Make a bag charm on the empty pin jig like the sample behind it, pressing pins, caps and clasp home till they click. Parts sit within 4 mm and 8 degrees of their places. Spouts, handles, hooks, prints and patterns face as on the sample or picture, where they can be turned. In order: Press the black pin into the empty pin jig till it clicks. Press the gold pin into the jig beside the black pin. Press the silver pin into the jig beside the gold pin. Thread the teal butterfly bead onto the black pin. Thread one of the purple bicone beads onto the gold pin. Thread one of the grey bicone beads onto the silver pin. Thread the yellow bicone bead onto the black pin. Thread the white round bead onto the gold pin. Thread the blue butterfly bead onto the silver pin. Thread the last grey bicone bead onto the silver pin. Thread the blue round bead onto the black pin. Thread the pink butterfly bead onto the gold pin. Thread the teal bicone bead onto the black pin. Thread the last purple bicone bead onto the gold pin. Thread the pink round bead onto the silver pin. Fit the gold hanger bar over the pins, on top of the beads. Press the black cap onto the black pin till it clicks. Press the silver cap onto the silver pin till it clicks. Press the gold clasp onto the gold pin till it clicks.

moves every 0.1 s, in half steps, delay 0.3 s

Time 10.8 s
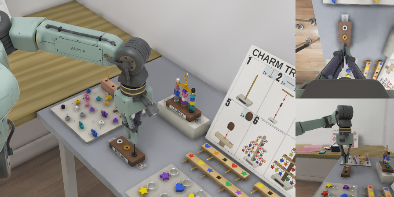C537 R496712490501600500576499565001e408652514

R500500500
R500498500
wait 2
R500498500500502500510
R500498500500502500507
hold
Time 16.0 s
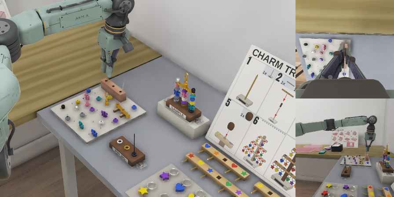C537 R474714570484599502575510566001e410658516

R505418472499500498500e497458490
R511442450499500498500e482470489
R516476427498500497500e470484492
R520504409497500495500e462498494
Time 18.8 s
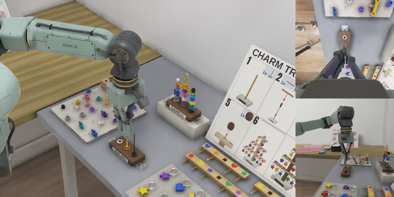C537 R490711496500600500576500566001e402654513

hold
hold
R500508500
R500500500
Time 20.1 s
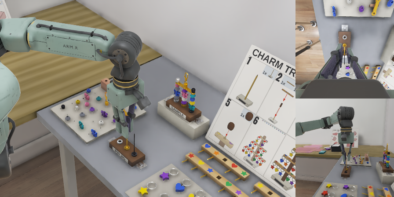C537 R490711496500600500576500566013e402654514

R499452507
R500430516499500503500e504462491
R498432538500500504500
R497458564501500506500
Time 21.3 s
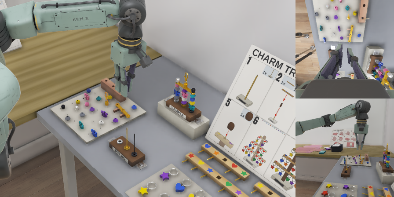C537 R488701532491600501576506565013e406650513

R496520578505500504500
R497514552505500504500
R500508528
hold
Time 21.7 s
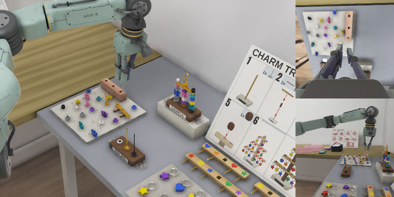C537 R487705552486599502575509565013e413653515

hold
hold
R496524500
R492544502e488518502
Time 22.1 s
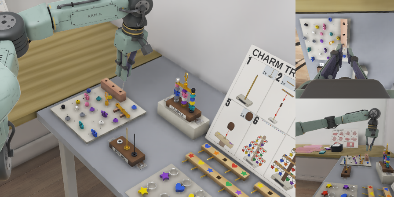C537 R487706555485599503575509565013e415654515

R492540502e489514501
R496524500e494508501
hold
hold
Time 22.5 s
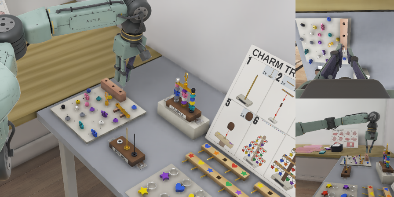C537 R486713556485599504575509565013e414656516

hold
R500500500500500500487
hold
hold
hold
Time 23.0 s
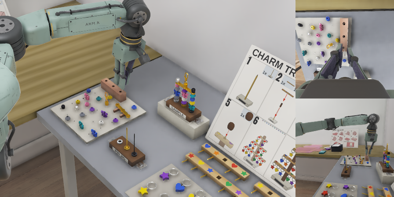C537 R486714556485599504575509565013e413657516

hold
hold
hold
hold
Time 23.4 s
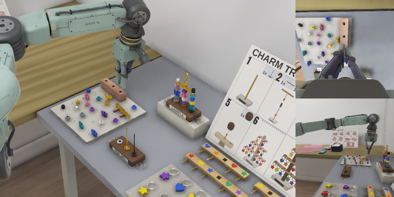C537 R486714556485599504575509565001e413657516

R501492502
R501478502
R502458499
R502438495500500496500
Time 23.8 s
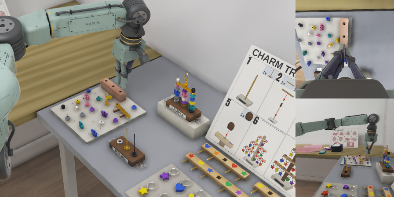C537 R486714556484599504575509565001e413656516

R501440477e486470492
R498460448499502494500e470476492
R497486426499500494500e459490493
R497504412496500493500e458500494
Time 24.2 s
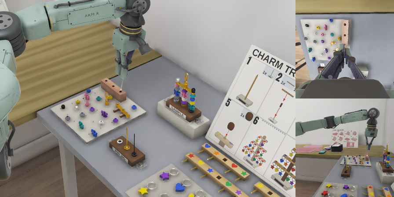C537 R486702553487599504575508565001e412651514

R499516404494500494500
R499520400496500493500
R497520401496500493500
R498520402497500495500e475506496
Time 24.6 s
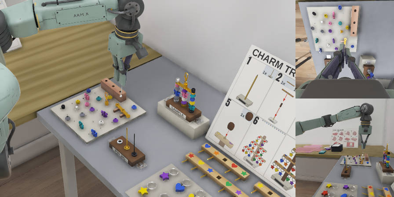C537 R486702535491600503576505565001e403650513

R499520404497500495500e482502496
R498518411496500493500
R499514429494498494500
R499510453495498496500
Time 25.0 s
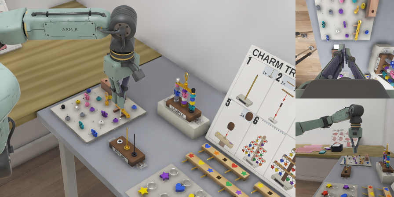C537 R485706514496600503576501565001e398652512

R500506475
R500502491499500498500
hold
hold
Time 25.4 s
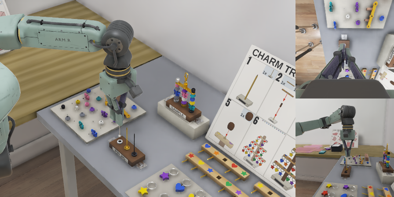C537 R485708503500600500576500565001e396654512

R500508500
R502516499
R502516499
R500512500
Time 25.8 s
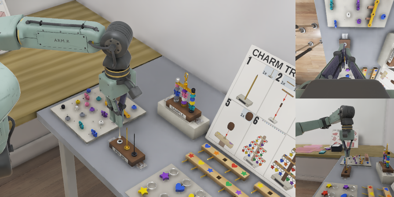C537 R485709502500600500576500565001e395654512

R500512500
R500512500
R500514500
R500516500
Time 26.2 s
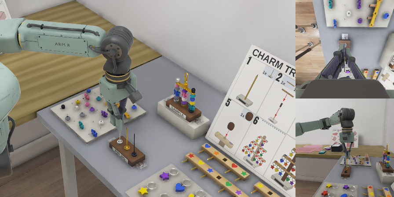C537 R485712502500600500576500565001e395656512

hold
hold
R500508500
R500500500
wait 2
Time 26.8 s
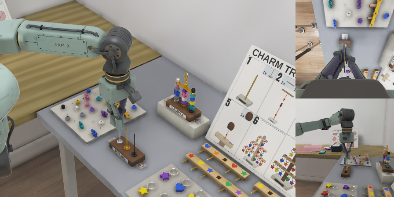C537 R485712502500600500576500565001e395656512

R500498500500500500510
R500498500500500500507
R500500500
hold
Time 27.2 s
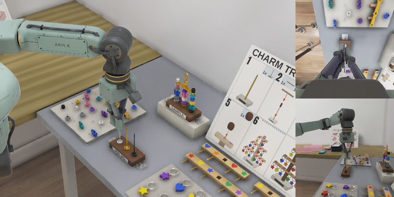C537 R485712502500600500576500565002e395656512

R500498500
R500482500e498484497
R498464501500502500500
R488452507500504500500
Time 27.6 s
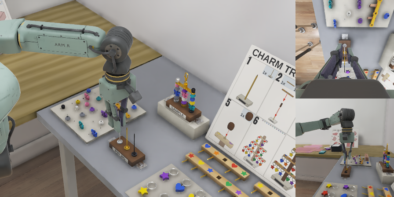C537 R485712502500600500576500565013e395656512

R473454517500506500500
R454488528500508500500
R440528536500510500500
R432554543498512501500e434538480
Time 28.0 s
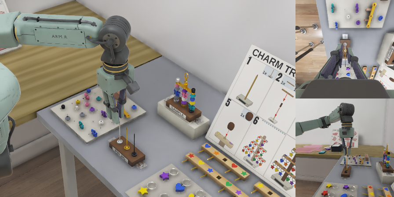C537 R482702504500600500578499563013e392652511

R431564544498512501500e433540476
R433564540501512502500e437540474
R439558534503510501500e446536473
R454544528500508500500
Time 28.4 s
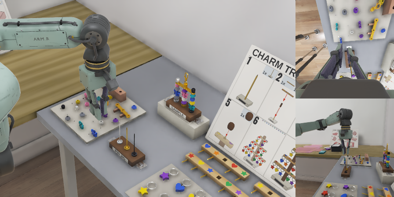C537 R468712513500600499583500556013e378660506

R473526517500506500500
R486512508501504502500
hold
R500500500
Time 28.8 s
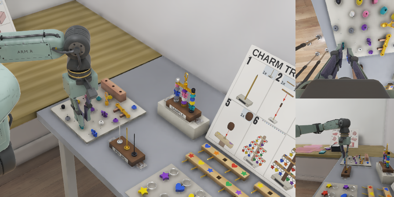C537 R458722519501600500586500551013e369666501

hold
R500502500
R500512500
R499520498500498500500
R499520498
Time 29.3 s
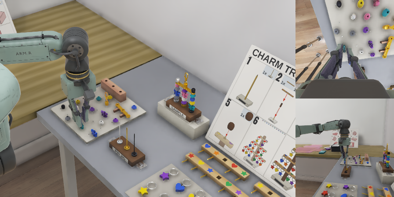C537 R457722519500600500587500550013e369666501

R500514500
hold
hold
R500500500500500500493
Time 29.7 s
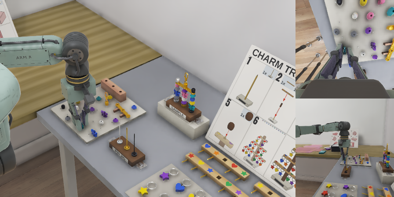C537 R457726519500600500586500551013e368668501

hold
hold
hold
hold
R500500500500500500497
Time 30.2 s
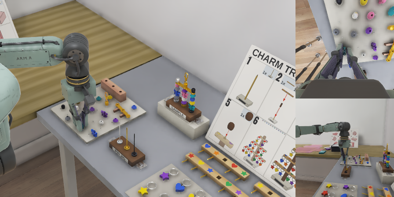C537 R457726519500600500586500551008e369669501

R500498500
R500492500
R500482500
R500472500
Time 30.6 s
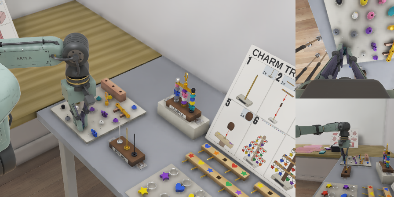C537 R457726519500600500586500551007e368669501

R503464496
R516446488500498500500e513468507
R532432475500496500500e527452512
R553442459500494500500
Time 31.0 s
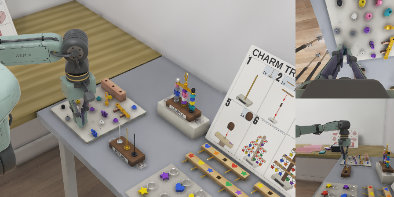C537 R457722519500600500586500551007e369666501

R569462447500492500500
R576474443500492500500
R578480442500492500500e576470528
R578482442499490498500e580470524
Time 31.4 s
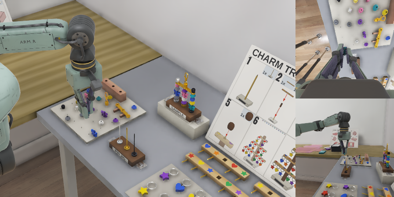C537 R466709512500600500584500554007e378657506

R577484441497490499500e582474520
R576486443499492498500
R567490451499492498500
R547498465500494500500
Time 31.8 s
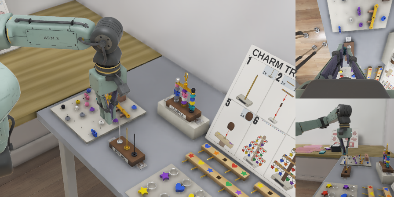C537 R483704499500600500580500560007e397651512

R527504478500494500500
R511506491
hold
hold
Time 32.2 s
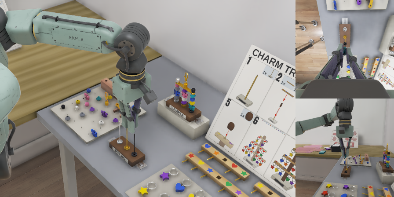C537 R496703490499600500577500564007e410648513

hold
R500502500
R500506500499502498500
R500510500
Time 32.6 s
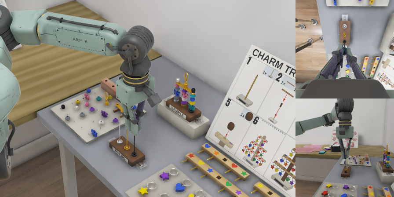C537 R497704489500600500576500565007e410648513

R500514500
R500526500
R500540500
R500548500e502514503
